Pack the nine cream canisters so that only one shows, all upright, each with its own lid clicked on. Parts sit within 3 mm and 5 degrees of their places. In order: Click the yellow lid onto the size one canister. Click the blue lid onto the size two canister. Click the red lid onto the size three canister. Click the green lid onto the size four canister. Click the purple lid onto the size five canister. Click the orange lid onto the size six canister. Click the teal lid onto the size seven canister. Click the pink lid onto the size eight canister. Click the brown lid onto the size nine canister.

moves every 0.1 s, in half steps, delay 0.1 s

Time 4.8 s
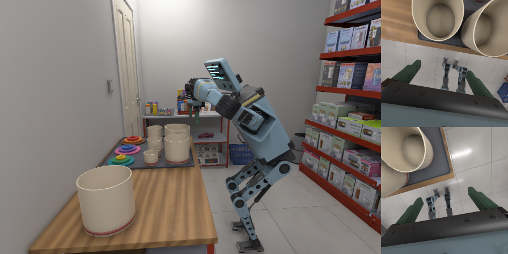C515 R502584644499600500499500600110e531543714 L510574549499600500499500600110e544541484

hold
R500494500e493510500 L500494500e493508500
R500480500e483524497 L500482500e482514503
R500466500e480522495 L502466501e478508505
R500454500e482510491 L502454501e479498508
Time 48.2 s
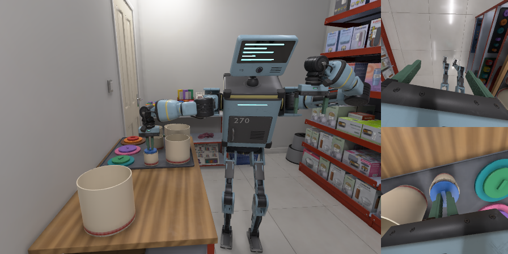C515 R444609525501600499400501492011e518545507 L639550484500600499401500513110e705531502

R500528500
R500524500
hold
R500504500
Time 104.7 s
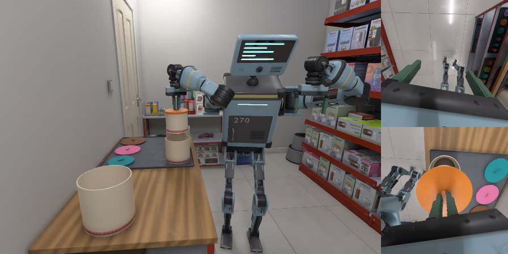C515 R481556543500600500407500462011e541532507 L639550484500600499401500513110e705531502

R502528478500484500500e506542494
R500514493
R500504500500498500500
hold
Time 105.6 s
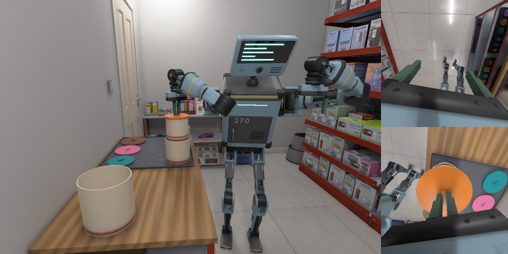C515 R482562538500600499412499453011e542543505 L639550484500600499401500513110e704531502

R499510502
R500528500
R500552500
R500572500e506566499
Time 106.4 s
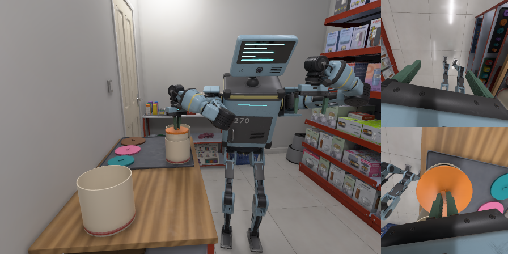C515 R481584538499600498412499453011e543561506 L639550484500600499401500513110e704531502

R502532501e502540508
R500514500e503516502
hold
hold
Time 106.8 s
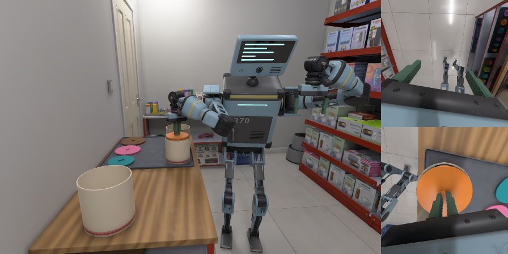C515 R481591538499600499411499453011e544569508 L639551484500600499401500513110e704531502

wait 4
R502498501
R503502499
R503514499
R502524501e505528508
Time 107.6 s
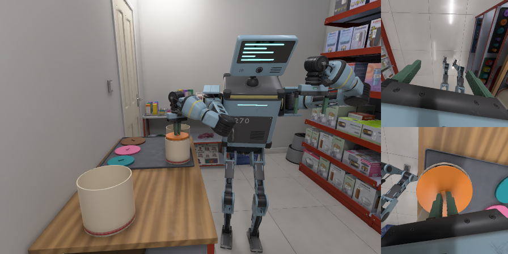C515 R482591538499600498411499453011e545569508 L639550484500600499401500513110e704531502

R502518501
hold
R500498500
hold
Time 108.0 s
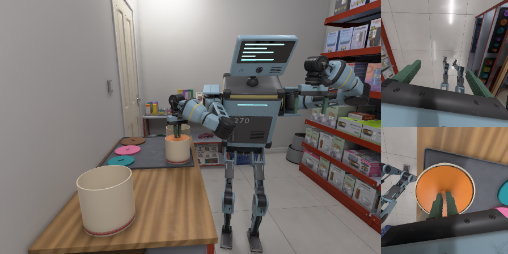C515 R482595538500600499411499454011e545573509 L639550484500600499401500513110e704531502

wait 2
R500498500 L500502500
R500500500 L500504500
R500504500e499506497 L500506500e500506500
R502506501e499510497 L500508500
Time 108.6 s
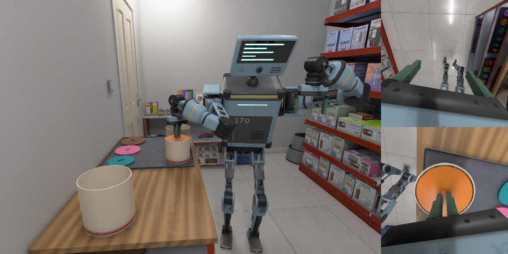C515 R482596538499600499411499454011e545573509 L639551484500600499401500513110e704531502

R502504501e498508496 L502508501
R500502500e498504496 L502504501
R500504500e499506497 L500506500
Re499504497
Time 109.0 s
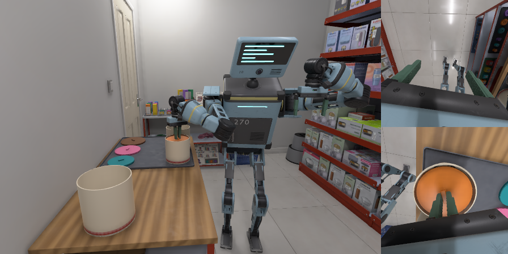C515 R482597538500600499412499453011e545575508 L639552484500600499401500513110e705533502

hold
hold
hold
hold
R500500500500500500516
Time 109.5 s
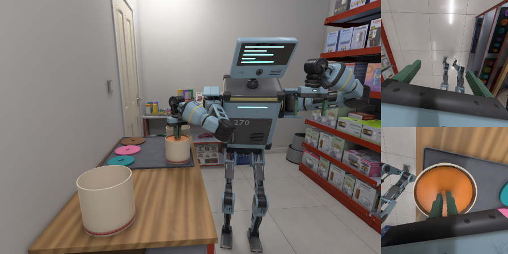C515 R482597538499600499411499453011e545576508 L639553484500600499401500513110e704534502

hold
hold
hold
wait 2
R500484500
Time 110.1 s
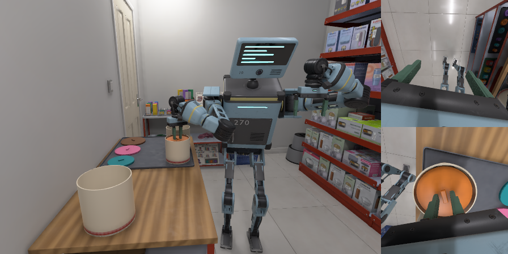C515 R482597538499600499411499453027e545576508 L639553484500600499401500513110e704534502

R497464501500502500500e495462490
R487454502500514500500e489434484
R472454504500528500500e480418483
R445470508500534500500e459414486
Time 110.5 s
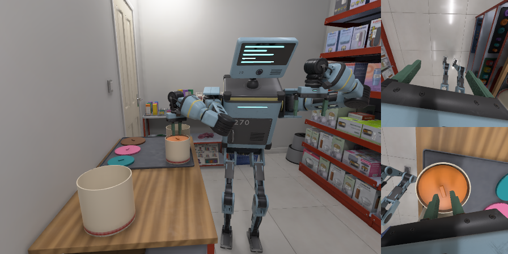C515 R481591538499600498410499457027e543568506 L639553484500600499401500513110e704534502

R422490513500536500500e441416492
R410508512500536500500e433422498
R408516511500534500500e424442505 L500500500
R410518512502534501500e417480509
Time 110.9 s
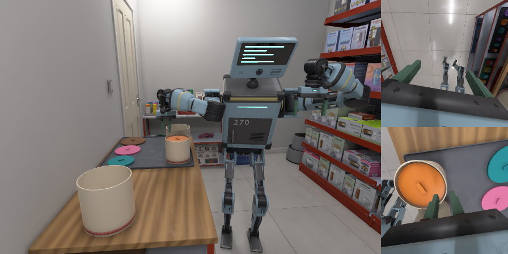C515 R463588541500600498401500486027e531550504 L639553484500600499401500513110e704534502

R409520514502534501500
R407522513501534503500
R407522513499536502500
R409522514499536502500
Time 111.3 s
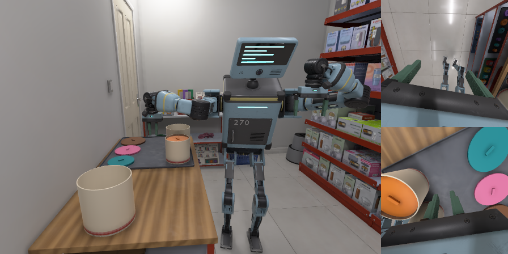C515 R444593544500600499401500511027e513548507 L639553484500600499401500513110e704534502

R409522514501534503500
R410524512502534501500
R408522511499536502500
R409522514499536502500
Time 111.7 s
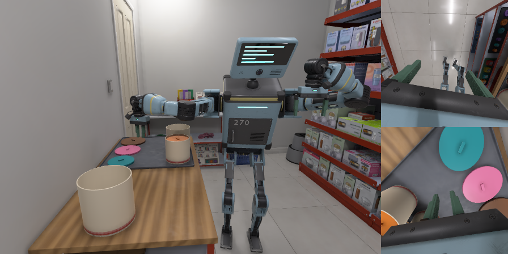C515 R424597547500600500407500537027e496551514 L639553484500600499401500513110e704534502

R409522514499534502500
R409524514501534503500
R410526512501536503500
R413530512499536502500
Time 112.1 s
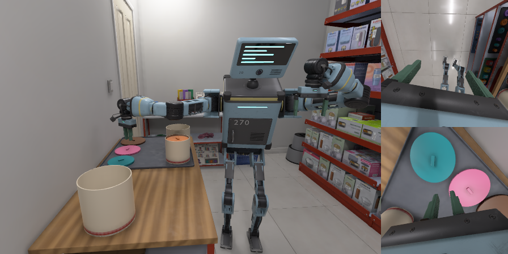C515 R404602550500600500420500560027e480552525 L639553484500600499401500513110e704534502

R417534512499534502500
R434540511499534502500
R454542507499534502500
R475538503501528503500
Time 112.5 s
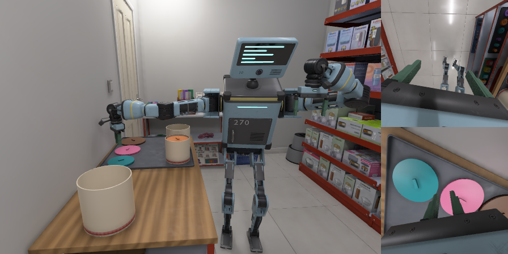C515 R390609552500600500436500577027e466555540 L639553484500600499401500513110e704534502

R490530501500520500500
R497516501500510500500
hold
R500502500
